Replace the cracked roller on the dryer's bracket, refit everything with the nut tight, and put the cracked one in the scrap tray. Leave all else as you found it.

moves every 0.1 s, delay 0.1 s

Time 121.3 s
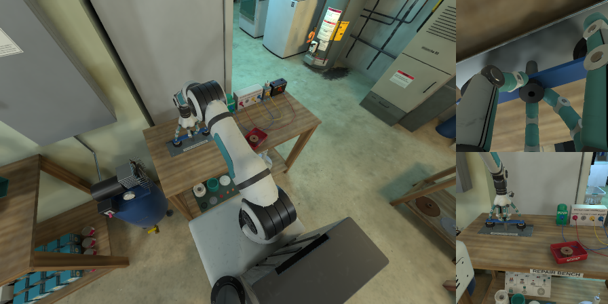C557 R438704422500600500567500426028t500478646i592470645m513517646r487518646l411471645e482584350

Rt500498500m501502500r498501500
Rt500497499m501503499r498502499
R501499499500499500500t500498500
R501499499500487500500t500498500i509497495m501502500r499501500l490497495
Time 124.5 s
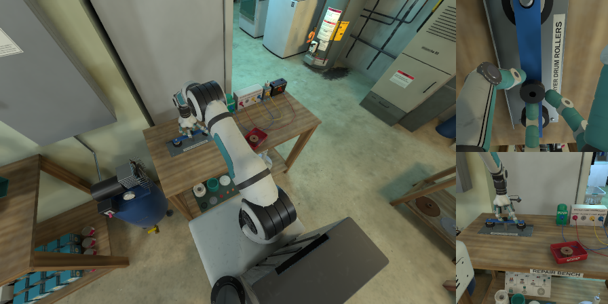C557 R438704422500600500461500408036t500474647i613463629m515521647r485521646l387463629e482584350

R501499499500450501500
R501499500500456501500
R502499500500469500500t500504500m498497500r501497500
R502498500500485500500t500505500m497496500r502496500
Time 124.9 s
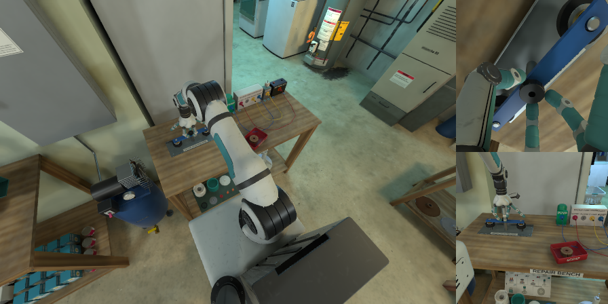C557 R438704422500600500529500404036t500474647i613463629m515521647r485521646l387463629e482584350

R501499499t500505500m497496500r503496500
Rt500505500m497496500r503496500
R501499499500509500500t500500499m500499500r502498500
R501499499500524500500t500508496i498501502m496494496r504495497l502501502
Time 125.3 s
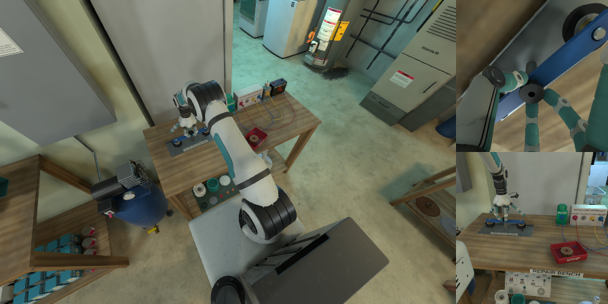C557 R438704422500600500534500406028t500478648i613463629m513518647r487518647l387463629e482584350

R501499499500538500500t500516491i494502505m491489492r507489493l506502505
R501499500500548500500t500522488m488485490r510485490
R501499500500553500500i494502505r509486491l506502505
R501498500500554500500i494502505r508485491l506502505
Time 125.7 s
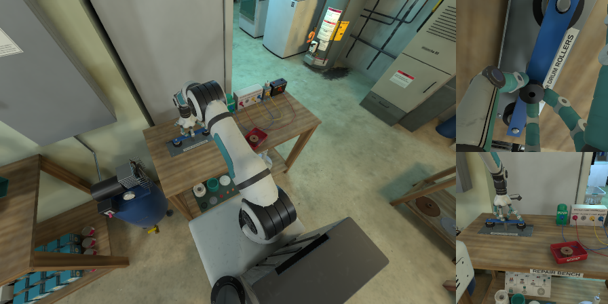C557 R438704422500600500477500403026t500480646i608465633m513517646r489518646l392465633e482584350

R501498500500554500500t500519489i494502505l506502505
R501498500500555500500i494502504r507484491l506502504
R501498500501555500500i494502504l506502504
R501498500501555500500i493502504l506502504
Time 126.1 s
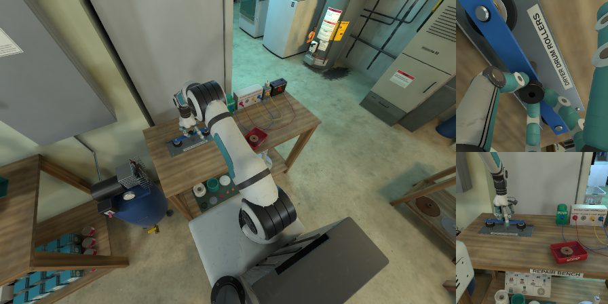C557 R438704422500600500414500449025t500480646i601467639m513516646r489518646l399467638e482584350

R501498500500555500500i493502504l507502504
R501498500500555500500i493502504m488487491r506483491l507502504
R501498500500555500500i493502503l506502503
R502498500500555500500i495502503l505502503
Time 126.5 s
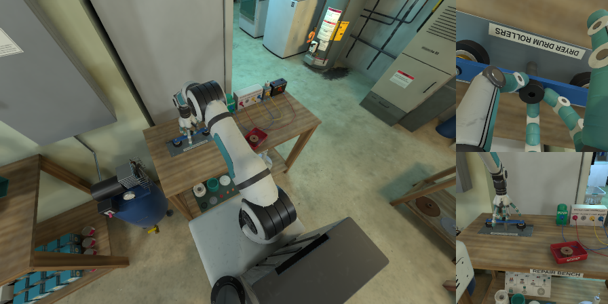C557 R438704422500600500404500527025t500480646i593470643m513516646r489518646l406469643e482584350

R502498501500555500500
R502498501500555500500
R502498500500554500500
R502498500500554500500
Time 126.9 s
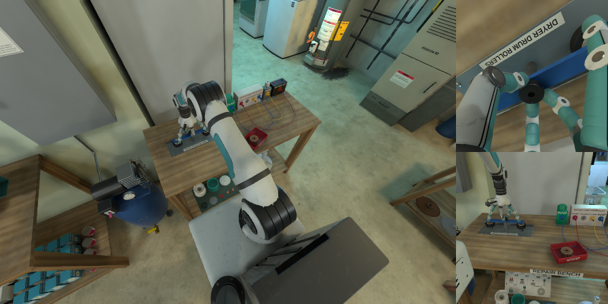C557 R438704422500600500453500588025t500480646i590471645m512516646r488517646l410471645e482584350

R502498500500555500500
R503498500501555500500
R503498500501555500500
R502498500500555500500
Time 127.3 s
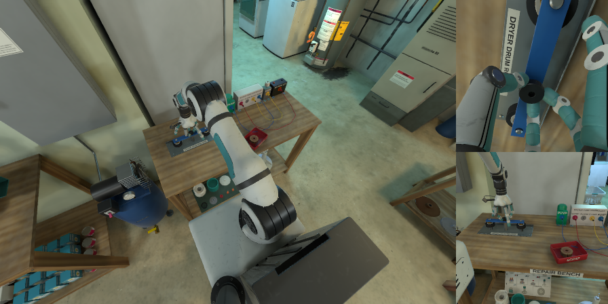C557 R438704422500600500530500595025t500480646i589471645m514515646r490518646l410471645e482584350

R502498500500553500500m486489491r503482491
R502498500500548500500
R502498499500543500500
R502498499500539500500
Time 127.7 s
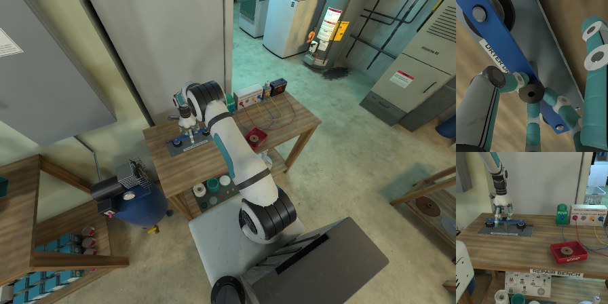C557 R438704422500600500586500551025t500480646i589471645m513515646r490518646l410471645e482584350

R502498499500536500500t501519488m485490491r503481490
R502498500500533500500
R501498500501530500500t501519489m483492491r500480491
R501498500501527500500t501519489m482493491r499479491
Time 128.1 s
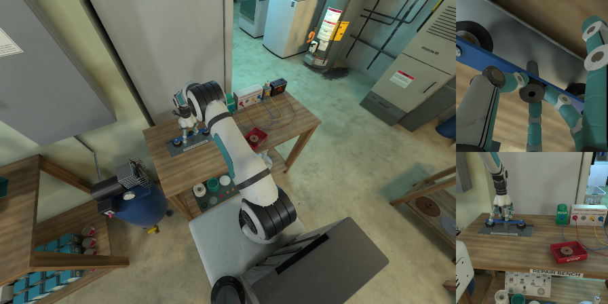C557 R438705422500600499600500503025t500480646i589471645m516513646r492519646l410471645e482584350

R501498500500524500500
R502498501500521500500t501519489m480494491r498478490
R502498501500516500500t502519489m479495491
Rt502519489m478496491r497478490
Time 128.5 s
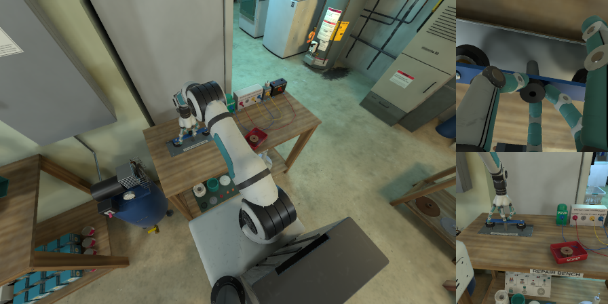C557 R438705422500600500596499472025t500480646i589471645m517512646r493519645l410471645e482584350

Rt502519489r497477490
R502498501501502501500t502519489m477497491
Rt502519489r496477490
Rt503518489m476497491r496476490
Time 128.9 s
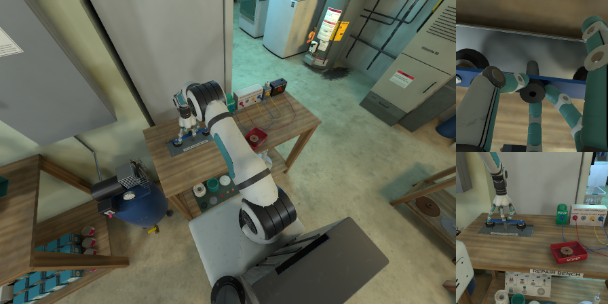C557 R438705422500600500595500469024t500480646i589471645m517512646r492519645l410471645e482584350

Rt503519489m476498491
R502498501500501500500t501510495m488498496r499488495
R502498501500499500500t500501500m500499500r501500500
R502498501500498500500t500499500m500501500r499500500
R502498501500498500500m500501500r499500500
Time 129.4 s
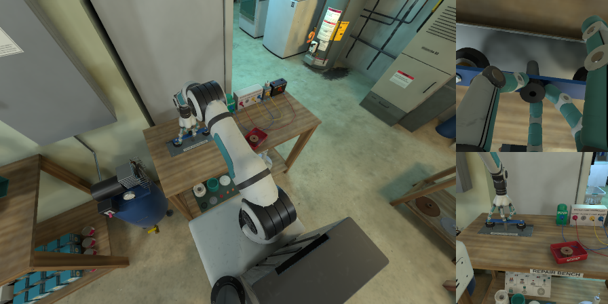C557 R438704422500600500596500471027t500479647i589471645m518512646r493521646l410471645e482584350

R502499500500497500500t500500499
R501499500501496500500t500500499m500502500r499500499
R501496500501497500500t500496499i502499499m502505500r496503499l498500499
R501491499t500490500i512496493m503510500r491506500l488496493
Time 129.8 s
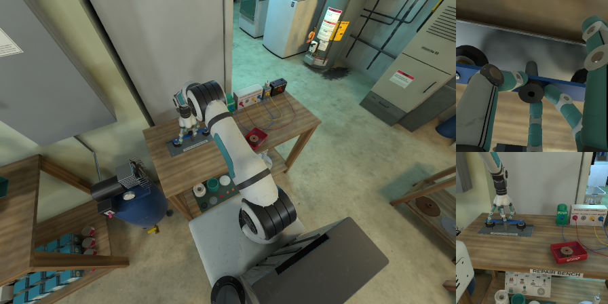C557 R438704422500600500597500475030t500477646i589471645m518513646r491522646l410471645e482584350

R502485499t500487500i513496492m504513500r488508500l484495490
R501480499t500488501i513496492m504513501r489508501l483494488
R502477499502500502500t500500501i512496491m499504501r497500501l488496491
R502477498507500504500t500500501i511496491m500503501r499500501l491497493
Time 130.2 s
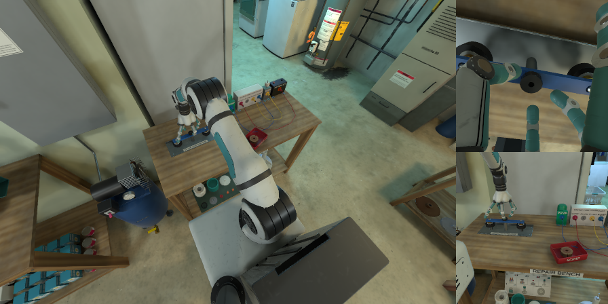C557 R438698422500600501597500476055t500464646i603467638m522527646r480529646l395466635e483580349

R503476497511500507500t500497500m501504500r498502501
R504475494514500508500t500492500m504507500r495506500
R505475493515500509500t500489500i502499498m506509500r493509500l499500499
R506476491515500509500t500489500m507510500r493510500
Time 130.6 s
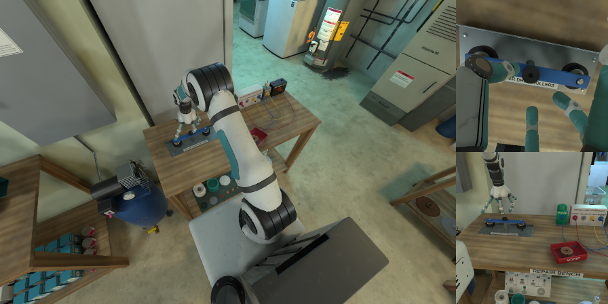C557 R438688421490598518596514477062t500460647i612464630m523531647r477532647l388464630e487566342

R508478490515500509500t500489500m507510500r493510500
R509479488515500509500t500489500m507510500r493510500l498499498
R510480486515500509500t500489500m507510500r493510500
R511481484515500509500t500488500m507510500r493510500
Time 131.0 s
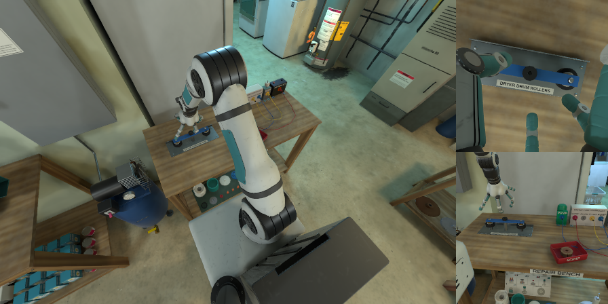C557 R441679417477589539593532482090t500447647i612463629m531543647r469543647l388464630e493553332

R512482481515499509500t500488500m507510500r493510500l499500499
R513483478515500509500t500489500m507510500r493510500
R515484476514500508500t500489500m507510500r493509500
R516486475514500508500t500489499m507509499r493509499
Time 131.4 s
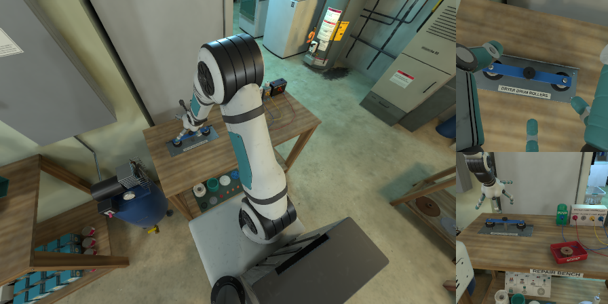C557 R445671410466575557588547491119t500432647i612463629m540554647r461555647l388464630e498544323

R515489477512500507500t500488499m507509499r493509499
R511493483508500505500t500488500m507509500r493510500l498499498
R507496491505500503500t500488500m507510500r493510500
R503498496t500491500m506509500r494508500
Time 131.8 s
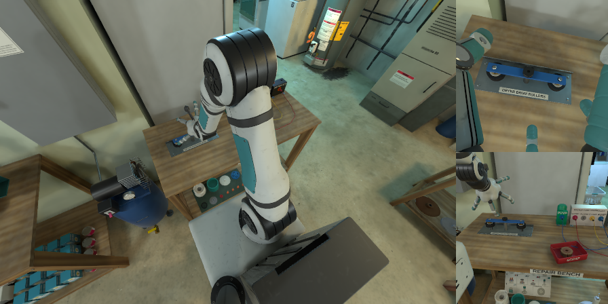C556 R450667402460562567583555499148t500417647i612463629m548566647r452566647l388464630e502539317

hold
Rt500498500
hold
hold
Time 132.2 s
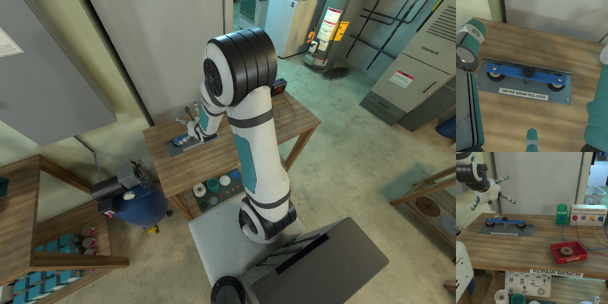C557 R450667401460561568583556499158t500410647i612463629m553573647r447573646l387463629e502539317

hold
hold
hold
hold
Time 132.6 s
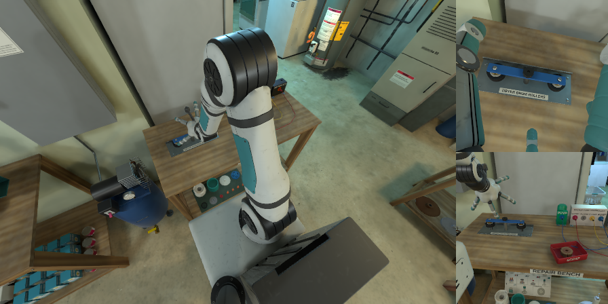C557 R450667401460561568583555499158t500410647i612463629m553573647r447573646l387463629e502539316

hold
hold
hold
hold
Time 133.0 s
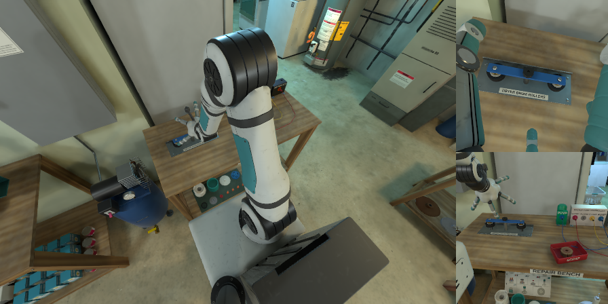C557 R450667401460561568583555499158t500410647i612463629m553573647r447573646l387463629e502539316

done
